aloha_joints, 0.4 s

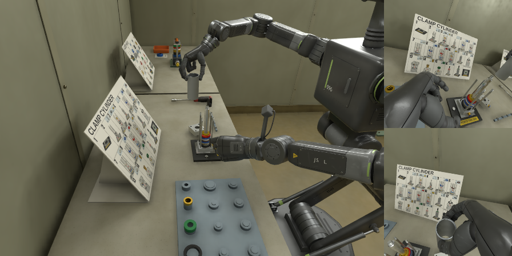R joints 112 52 -103 95 90 -45 63, 586 -177 259, 4 54 -84, 100 -9 -1, 40, tips 14 17 124, 24 72 126, 6 73 126, -11 43 56, -22 42 50. L joints 91 60 -108 109 67 -7 85, 508 114 145, 0 -85 -53, -100 0 0, 39, tips 15 -9 124, 15 -84 125, 7 -43 74, -10 -40 66, -22 -39 59. Torso joints 272. Base. Camera 682 778 614, -9 -85 -53, -100 9 2
[1.591, 1.049, -1.877, 1.911, 1.178, -0.129, 1.486, 0.41, 0.015, -0.009, 0.124, 0.015, -0.084, 0.125, 0.007, -0.043, 0.074, -0.010, -0.040, 0.066, -0.022, -0.039, 0.059, 1.951, 0.916, -1.794, 1.663, 1.565, -0.782, 1.100, 0.41, 0.014, 0.017, 0.124, 0.024, 0.072, 0.126, 0.006, 0.073, 0.126, -0.011, 0.043, 0.056, -0.022, 0.042, 0.050, 0.272, 0.000, 0.000, 0.000]

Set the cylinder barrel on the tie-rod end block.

[1.592, 1.050, -1.875, 1.912, 1.177, -0.132, 1.487, 0.41, 0.015, -0.010, 0.124, 0.015, -0.084, 0.125, 0.007, -0.043, 0.074, -0.010, -0.040, 0.066, -0.021, -0.039, 0.059, 2.061, 0.738, -1.787, 1.740, 1.482, -0.879, 1.396, 0.26, 0.018, 0.040, 0.119, 0.022, 0.060, 0.122, 0.006, 0.060, 0.122, -0.011, 0.043, 0.056, -0.021, 0.042, 0.050, 0.271, 0.000, 0.000, 0.000]
